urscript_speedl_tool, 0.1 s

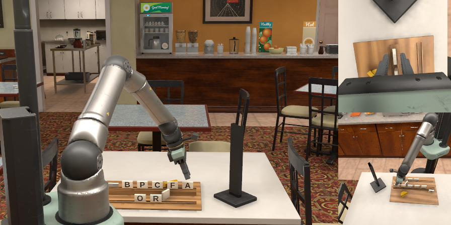R 70 633 1671, 34 94 -2, -5 0 -100, 27. Base. Camera 729, 0 22 98, 100 1 0

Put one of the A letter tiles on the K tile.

speedl(in_tool([-0.018, -0.001, 0.047, 0.00, 0.00, 0.00]), a=5)
rq_move(193)
set_base([0.000, 0.000, 0.00])
